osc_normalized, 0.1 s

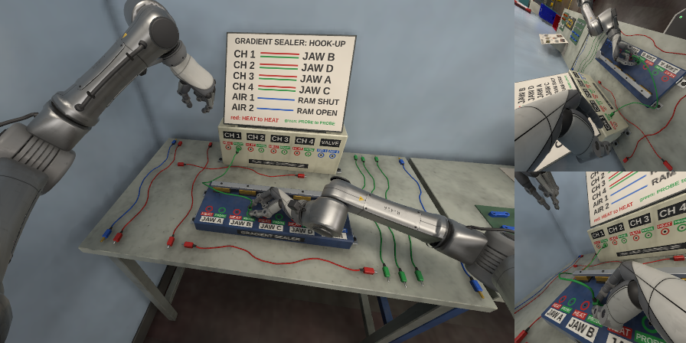R 548 14 65, -2 83 -56, 100 4 1, 0, tips 17 41 132, 17 66 136, 7 48 67, -11 46 60. L 735 176 311, 46 28 -84, 5 94 34, 15, tips 15 -29 134, 16 -72 135, 7 -47 80, -11 -43 72. Base. Head 0 41. Camera 140 0 584, 75 0 -66, 0 -100 0

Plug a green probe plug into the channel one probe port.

[0.000, 0.000, 0.000, 0.000, 0.000, 0.000, 1.00, -0.001, -0.006, 0.001, -0.002, 0.007, -0.001, 0.000, 0.000, 0.000, 0.000, 0.000, 0.000, 0.000, 0.000, 0.000, 0.000, 0.000, 0.000, 0.73, 0.000, 0.000, 0.000, 0.000, 0.000, 0.000, 0.000, 0.000, 0.000, 0.000, 0.000, 0.000, 0.000, 0.000, 0.000, 0.000, 0.000]
